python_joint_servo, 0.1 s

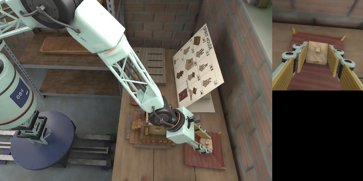R joints 14 61 90 -29 -15 20, 1089 -229 74, 68 -5 -73, -7 -100 0, 49. Torso joints 202. Camera 812 -578 941, -5 59 -81, 100 6 -2
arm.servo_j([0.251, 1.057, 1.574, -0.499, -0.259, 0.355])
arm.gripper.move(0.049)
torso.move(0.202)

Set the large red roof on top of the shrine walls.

arm.servo_j([0.251, 1.046, 1.579, -0.508, -0.254, 0.364])
arm.gripper.move(0.040)
